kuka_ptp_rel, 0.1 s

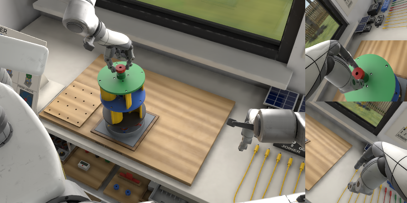R joints 95 59 -110 96 -78 22 -161, 630 -105 269, -10 15 -98, 83 56 0, 23, tips 14 24 134, 16 78 136, 7 46 80, -11 43 71. L joints 99 96 -110 123 -106 35 -141, 505 327 306, 0 0 -100, -96 29 0, 17, tips 15 -26 134, 16 -71 135, 7 -48 68, -11 -47 60. Torso joints 833. Camera 39 -471 1086, 42 56 -72, 80 -60 0

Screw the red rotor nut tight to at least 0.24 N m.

R: GRIP(22.3)
L: PTP_REL {A1 0.01, A2 -0.06, A3 0.14, A4 0.17, A5 -0.55, A6 0.37, A7 1.04}
L: GRIP(17.9)
